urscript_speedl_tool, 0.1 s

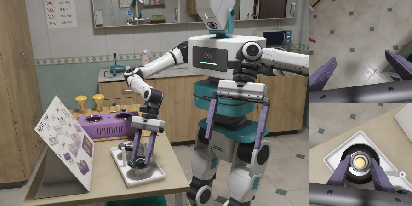R -77 561 1036, -23 88 -41, -88 0 48, 50. L 204 355 754, -27 86 -43, -85 0 53, 128. Base. Camera 625, -1 30 95, 100 4 0

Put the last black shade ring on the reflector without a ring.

speedl(in_tool([0.000, 0.000, 0.000, 0.00, 0.00, 0.00]), a=5) # right
rq_move(130) # right
speedl(in_tool([0.000, 0.000, 0.000, 0.00, 0.00, 0.00]), a=5) # left
rq_move(0) # left
set_base([0.000, 0.000, 0.00])
